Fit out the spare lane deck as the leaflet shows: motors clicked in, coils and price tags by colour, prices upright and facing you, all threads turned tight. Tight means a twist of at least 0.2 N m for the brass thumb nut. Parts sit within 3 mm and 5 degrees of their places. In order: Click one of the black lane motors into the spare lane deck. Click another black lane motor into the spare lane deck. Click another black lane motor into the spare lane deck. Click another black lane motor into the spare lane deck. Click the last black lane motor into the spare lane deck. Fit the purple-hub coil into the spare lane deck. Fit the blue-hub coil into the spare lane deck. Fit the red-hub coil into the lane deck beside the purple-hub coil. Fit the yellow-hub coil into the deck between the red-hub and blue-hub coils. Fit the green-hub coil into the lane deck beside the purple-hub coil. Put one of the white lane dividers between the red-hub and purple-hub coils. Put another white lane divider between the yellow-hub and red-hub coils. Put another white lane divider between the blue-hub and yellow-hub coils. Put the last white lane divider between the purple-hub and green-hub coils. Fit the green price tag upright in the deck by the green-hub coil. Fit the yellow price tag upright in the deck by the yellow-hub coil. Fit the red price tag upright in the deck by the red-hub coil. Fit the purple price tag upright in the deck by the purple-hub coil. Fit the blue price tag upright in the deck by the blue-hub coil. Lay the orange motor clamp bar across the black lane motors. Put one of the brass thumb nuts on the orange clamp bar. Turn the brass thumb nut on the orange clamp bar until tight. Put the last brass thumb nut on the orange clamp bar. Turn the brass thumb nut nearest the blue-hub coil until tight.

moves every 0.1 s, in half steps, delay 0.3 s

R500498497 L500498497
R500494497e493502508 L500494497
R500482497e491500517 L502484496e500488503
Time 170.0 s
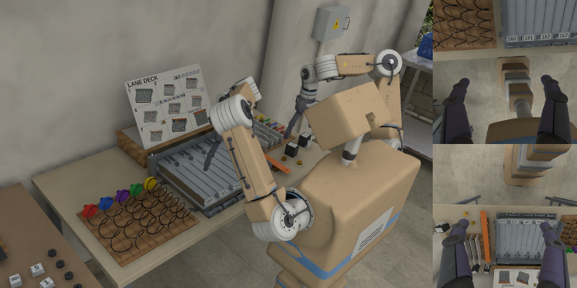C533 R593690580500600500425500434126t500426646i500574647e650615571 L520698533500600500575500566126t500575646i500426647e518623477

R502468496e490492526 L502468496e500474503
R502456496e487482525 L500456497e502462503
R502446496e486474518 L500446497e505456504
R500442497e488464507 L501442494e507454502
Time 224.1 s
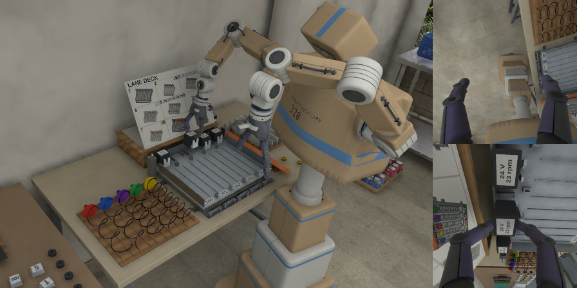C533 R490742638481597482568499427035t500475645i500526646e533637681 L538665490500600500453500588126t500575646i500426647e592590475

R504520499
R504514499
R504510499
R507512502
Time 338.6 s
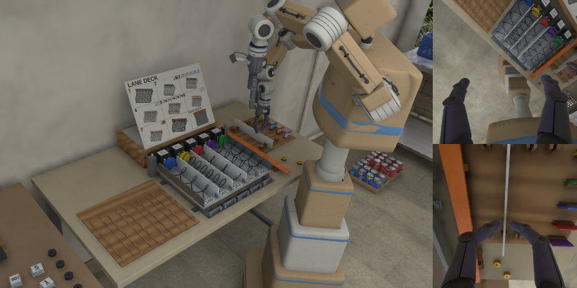C533 R575758686500600500573500568013t500486646i500515647e596646716 L540649564500600500504500600126t500575646i500426647e579575524

Rt500506500i500495500
Ri500495500
Rt500503498i500495498
Rt500509495i500486493
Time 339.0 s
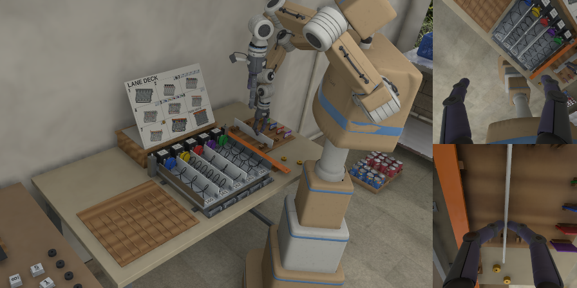C533 R575760686500600500573500568002t500492647i500511647e595647715 L540649564500600500504500600126t500575646i500426647e579575524

R500498497t500514492i500478488
Rt500516491i500477487
R500496497
hold
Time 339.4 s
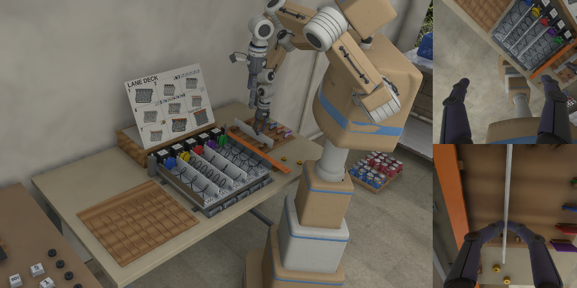C533 R575761686500600500573500568000t500494646i500509646e595647715 L540649564500600500504500600126t500575646i500426647e579575524

hold
Rt500515492
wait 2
R502492499
R502476499
R502454499
R502426496
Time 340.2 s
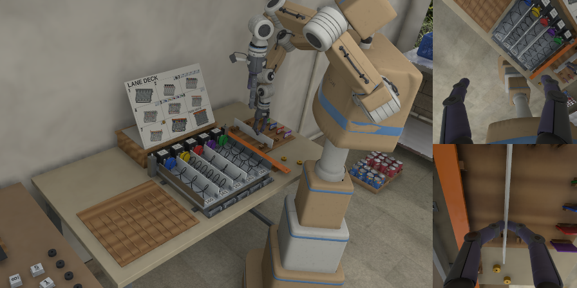C533 R575760686500600500573500568000t500494645i500509646e595647715 L540649564500600500504500600126t500575646i500426647e579575524

R499408493
R488412481
R473430462502500499500
R461444429
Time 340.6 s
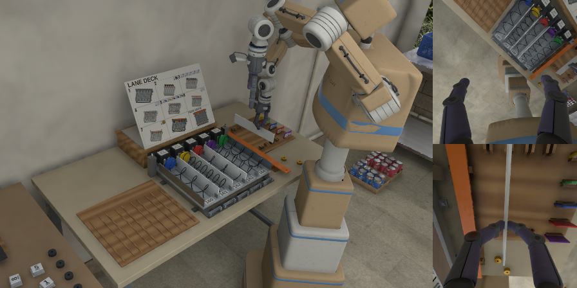C533 R574747686499600500573501568000t500494645i500509646e598640719 L540649564500600500504500600126t500575646i500426647e579575524

R451446401
R452448385503500500500e408480414
R457450382503500500500
R461456378503500500500
